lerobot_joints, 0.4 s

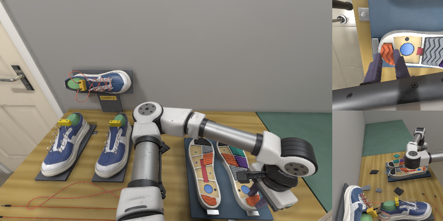R joints 15 92 84 128 84 94 138, 311 -367 866, 0 1 -100, 98 -19 0, 23. Torso joints 565. Base. Camera 249 -35 1369, 72 -32 -62, -40 -91 0
{"j1.pos": 14.8, "j2.pos": 92.4, "j3.pos": 83.7, "j4.pos": 128.3, "j5.pos": 84.0, "j6.pos": 93.6, "j7.pos": 137.7, "grip.pos": 21, "t1.pos": 564.9, "forward.pos": 0.0, "left.pos": 0.0, "turn_left.pos": 0.0}

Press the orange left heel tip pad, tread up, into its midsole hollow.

{"j1.pos": 14.9, "j2.pos": 92.3, "j3.pos": 84.0, "j4.pos": 128.2, "j5.pos": 84.3, "j6.pos": 93.4, "j7.pos": 138.0, "grip.pos": 12, "t1.pos": 564.8, "forward.pos": 0.0, "left.pos": -0.1, "turn_left.pos": 0.0}
